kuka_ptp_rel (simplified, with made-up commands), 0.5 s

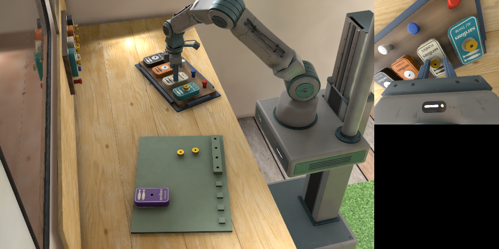R joints 13 41 -42 101 36 52 -64, 450 -355 66, 1 1 -100, 14 99 1, 35. Torso joints 488. Base. Camera 767 1180 1174, -17 -73 -66, -97 24 -1

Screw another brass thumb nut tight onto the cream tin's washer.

PTP_REL {A1 8.11, A2 -3.40, A3 11.89, A4 -0.24, A5 -10.41, A6 -3.00, A7 -48.42}
SET_torso({t1 1.2})
